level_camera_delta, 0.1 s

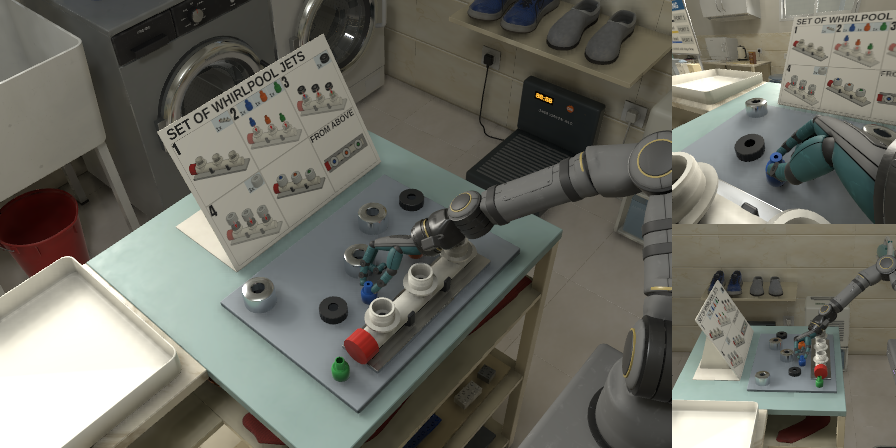R 2 957 817, -46 72 -51, -74 0 67, 5, tips 13 27 105, 13 53 106, 5 36 63. Base. Camera 1849, -4 70 71, 100 6 0

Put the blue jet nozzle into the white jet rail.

R500500500500500500495t501505498i501495498m500500498
